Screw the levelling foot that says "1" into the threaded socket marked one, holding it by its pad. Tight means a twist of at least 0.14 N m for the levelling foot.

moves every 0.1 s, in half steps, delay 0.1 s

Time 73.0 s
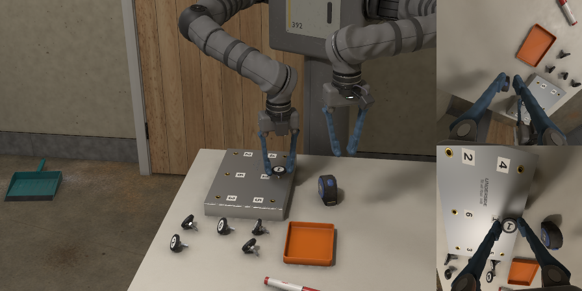C527 R529733660500600501600500503038e479649723 L564699618500600500401500486018e643630644

R500500500500650500500
R500500500500648500500
R500500500500648500500
R500500500500648500500e498540508
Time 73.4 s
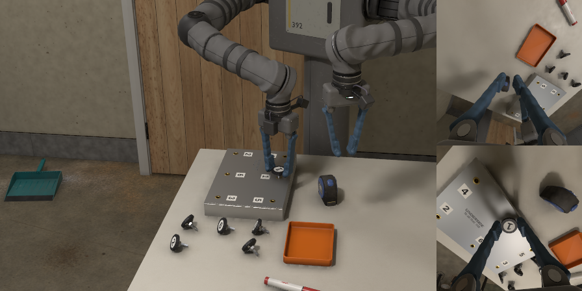C527 R529733660500600500577500437038e478654724 L564699618500600500401500486018e643630644

R500500500500650500500
R500500500500650500500
R500500500500650500500
R500500500500644500500
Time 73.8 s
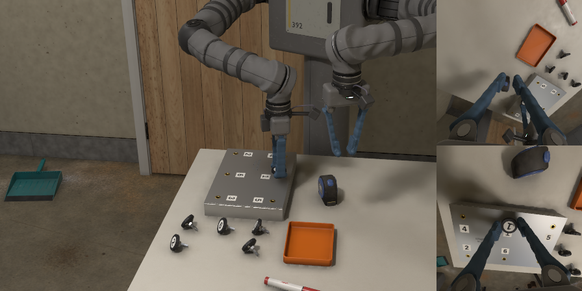C527 R529733660500600500496500400038e478660725 L564699618500600500401500486018e643630644

R500500500500618500500
R500500500500590500500
R500500500500566500500
R500500500499556498500
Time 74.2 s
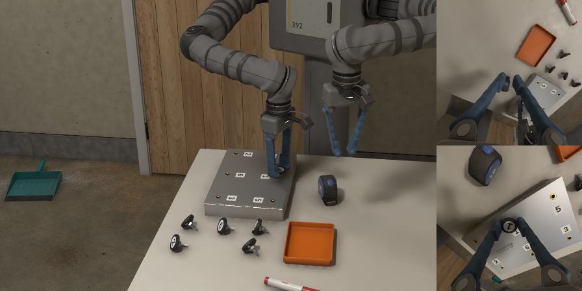C527 R529733660500600500438500422038e478665726 L564699618500600500401500486018e643630644

R500500500500552500500
R500500500500548500500
R500500500500534500500
hold
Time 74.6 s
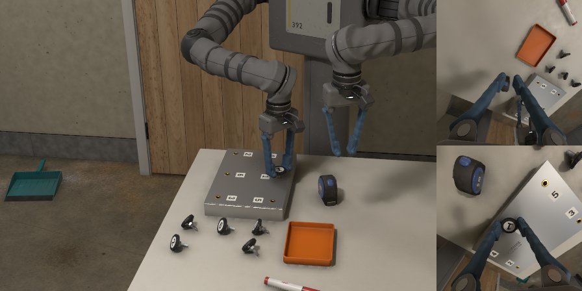C527 R529733660500600500418500442038e479667727 L564699618500600500401500486018e643630644

hold
hold
hold
R500500500500490500511
R500500500500476500500
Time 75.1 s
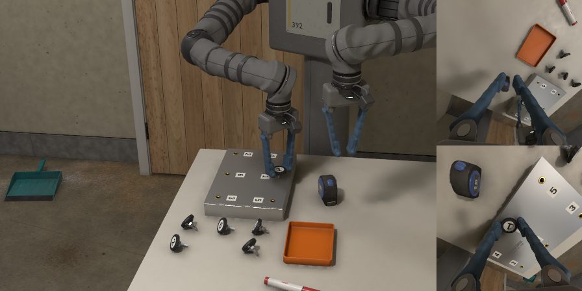C527 R529733660500600500415500447038e479668727 L564699618500600500401500486018e643630644

R500500500500438500500
R500500500500402500500
R500500500499376498500
R500500500500364500500e494470497
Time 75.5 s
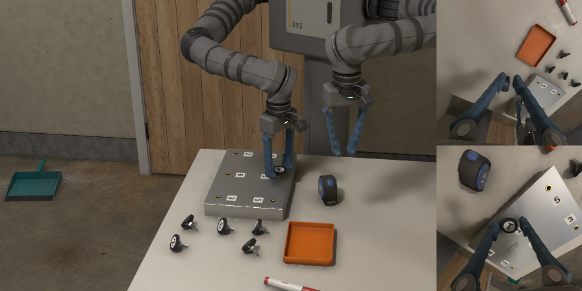C527 R530733660500600500427500432049e478665726 L564699618500600500401500486018e643630644

R498500501500358500500
R500500500500356500500
R500500500500356500500
R500500500500356500500
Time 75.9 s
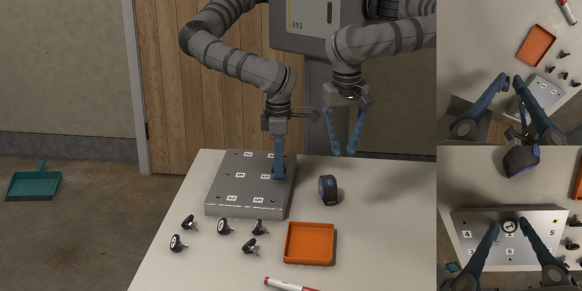C527 R529733660500600500502500400049e478660726 L564699618500600500401500486018e643630644

R500498500500356500500
R500498500502356499500
R500498500502356499500
R500500500501356497500
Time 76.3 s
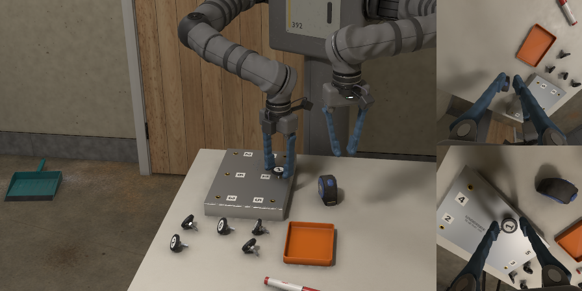C527 R529733660500600500573500432049e478654724 L564699618500600500401500486018e643630644

R500500500499356498500
R500500500499356498500
R500500500500356500500e504478495
R500500500500358500500
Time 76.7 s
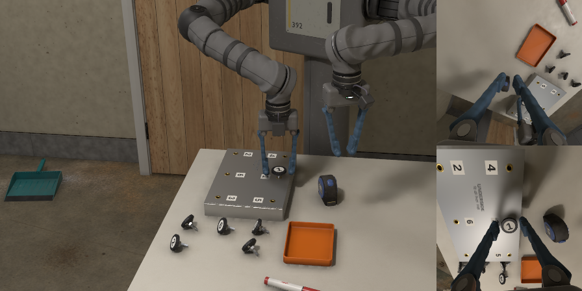C527 R529733660500600501600500504049e478649723 L564699618500600500401500486018e643630644

R500500500500358500500
R500500500500356500500
R500498500500356500500
R500498500500356500500
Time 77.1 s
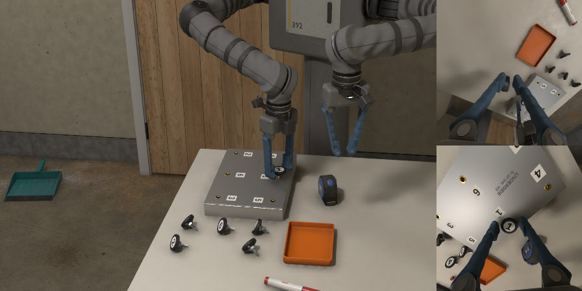C527 R529733660500600501574500567049e480645723 L564699618500600500401500486018e643630644

R500500500500356500500
R500500500500356500500
R500500500500356500500
R499500498502356499500
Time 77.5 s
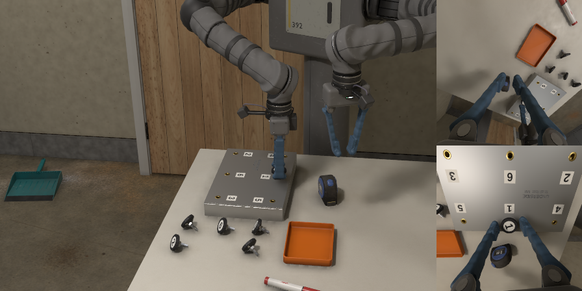C527 R529733660499600500494500600049e481641722 L564699618500600500401500486018e643630644

R499500498502356499500
R500500500500356500500
R500500500500356500500e500490500
R500500500500364500500
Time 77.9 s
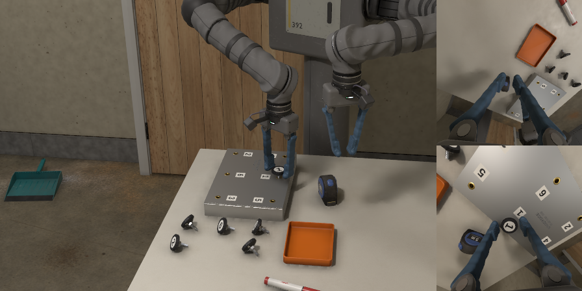C527 R529733660499600500425500566049e481639722 L564699618500600500401500486018e643630644

R500500500500402500500
R500500500500444500500
R500500500500476500500
hold
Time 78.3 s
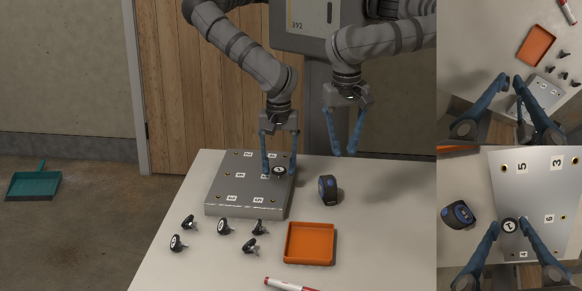C527 R529733660500600499401500512049e482637722 L564699618500600500401500486018e643630644

hold
hold
R500500500500510500482
R500500500500526500500
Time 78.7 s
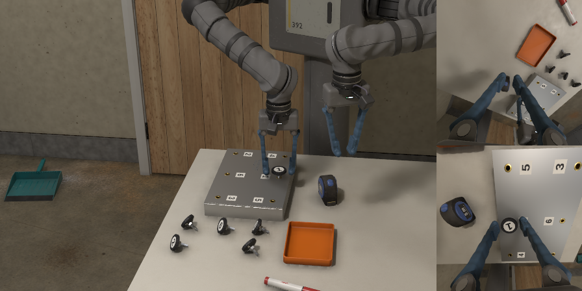C527 R529733660500600499400500508049e482637722 L564699618500600500401500486018e643630644

R500500500500562500500
R500500500500598500500
R500500500500624500500
R500500500500638500500
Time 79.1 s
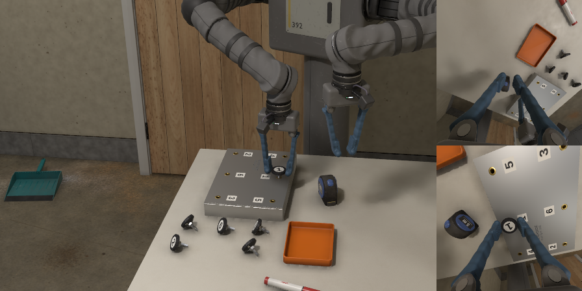C527 R529733660499600499409500542039e482638722 L564699618500600500401500486018e643630644

R500500500500642500500
R500500500500644500500
R500500500500644500490e495522503
R500500500500644500500e493526504
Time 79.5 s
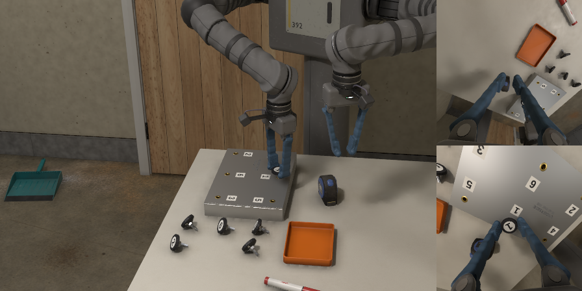C527 R529733660499600500465500594039e481640722 L564699618500600500401500486018e643630644

R500500500500644500500
R500500500500644500500
R500500500500644500500
R500500500500644500500
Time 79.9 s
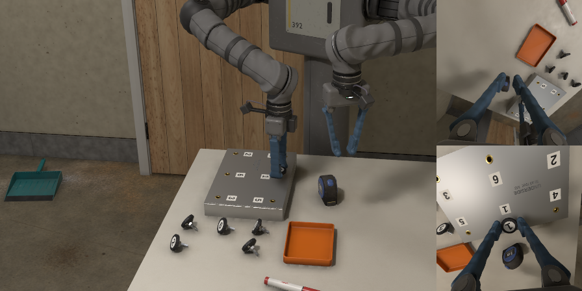C527 R529733660499600501542500591038e480644722 L564699618500600500401500486018e643630644

R500500500500644500500
R499500498500644500500
R499500498500644500500
R499500498500644500500
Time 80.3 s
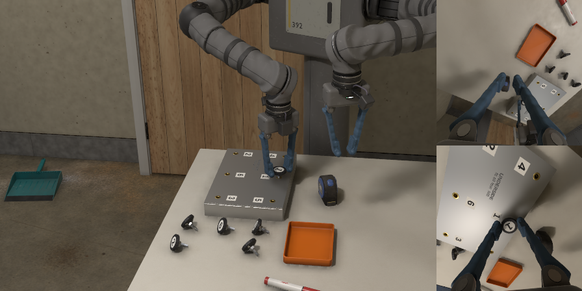C527 R529733660500600501594500533038e479647723 L564699618500600500401500486018e643630644

R499500498500646500500e491534508
R499500498500646500500
R499500498500644500500
R499500498500644500500
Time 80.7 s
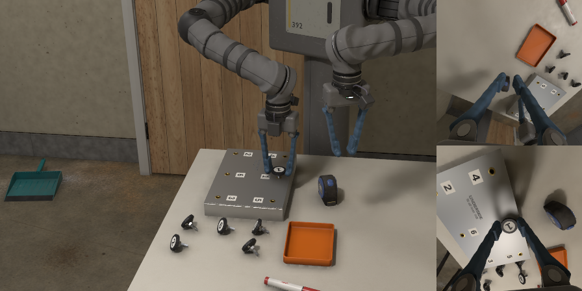C527 R529733660501600501590500456038e478652724 L564699618500600500401500486018e643630644

R499500498500644500500
R497500499500644500500
R497500499500644500500
R498500501500644500500
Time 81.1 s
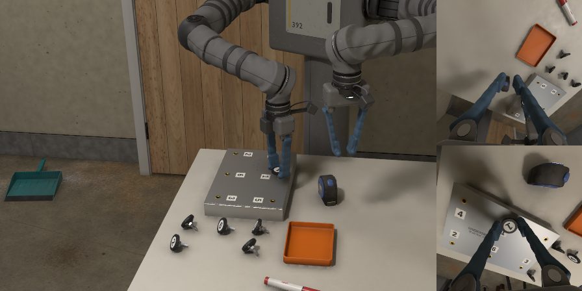C527 R530733660501600500532500405038e477657725 L564699618500600500401500486018e643630644

R498500501500644500500e502542508
R498500501500644500500e505544509
R498500501500646500500
R498500501500638500500
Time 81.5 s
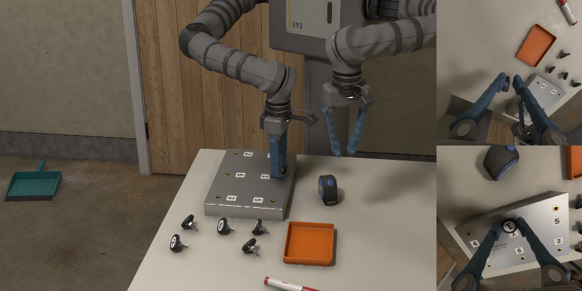C527 R529733660501600499455500411038e478663726 L564699618500600500401500486018e643630644

R500500500500600500500
R500500500500558500500
hold
hold
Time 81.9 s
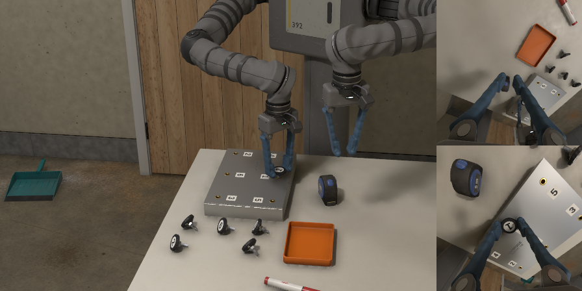C527 R529733660500600499416500446038e479668727 L564699618500600500401500486018e643630644

hold
hold
R500500500500490500511
R500500500500474500500
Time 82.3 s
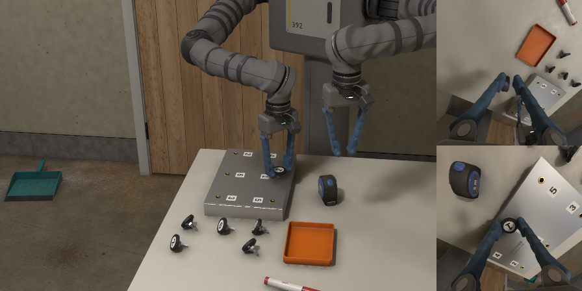C527 R529733660500600499415500448038e479668727 L564699618500600500401500486018e643630644

R500500500500436500500
R500500500500398500500
R500500500500370500500
R500500500500358500500
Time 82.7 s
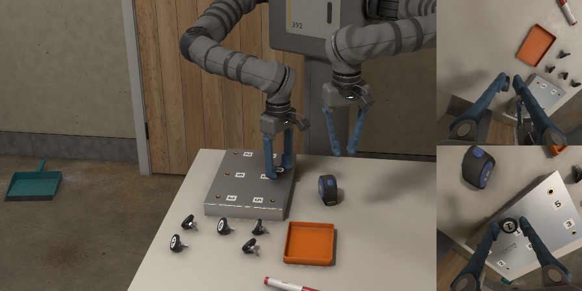C527 R529733660500600499433500426049e478666727 L564699618500600500401500486018e643630644

R500500500500352500500
R500500500500350500500
R500498500500350500500
R500498500500350500500
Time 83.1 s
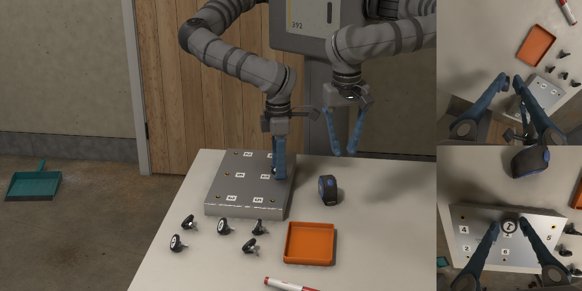C527 R529733660500600500516500401049e478659725 L564699618500600500401500486018e643630644

R500500500500350500500e501470495
R500500500500350500500e501472495
R500500500500350500500e504474495
R500498500500350500500
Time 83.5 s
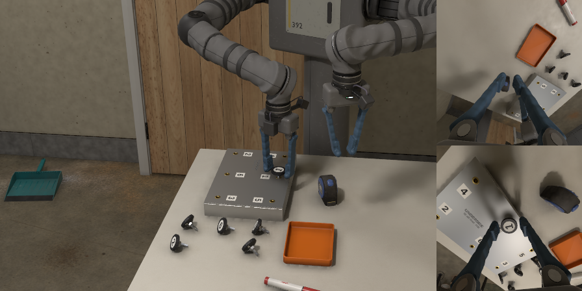C527 R529733660500600500584500445049e478654724 L564699618500600500401500486018e643630644

R500500500502350499500
R500500500502350499500
R500500500502350499500
R500500500499350498500
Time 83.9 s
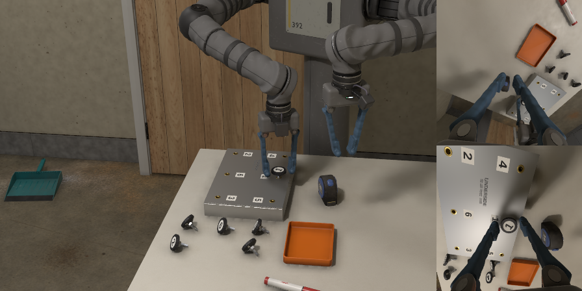C527 R529733660500600501597500524049e479649723 L564699618500600500401500486018e643630644

R500500500499352498500
R500500500500352500500
R500500500500350500500
R500498500500350500500
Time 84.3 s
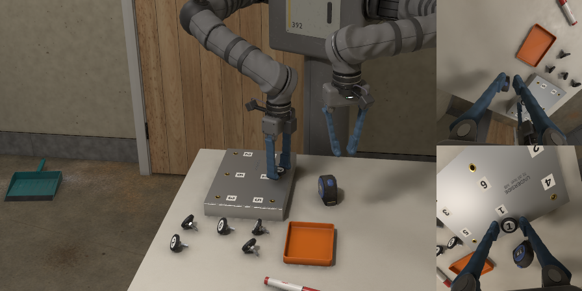C527 R529733660499600501548500588049e480644722 L564699618500600500401500486018e643630644

R498498501500350500500
R500500500500350500500
R500500500500350500500e503488498
R500500500500350500500
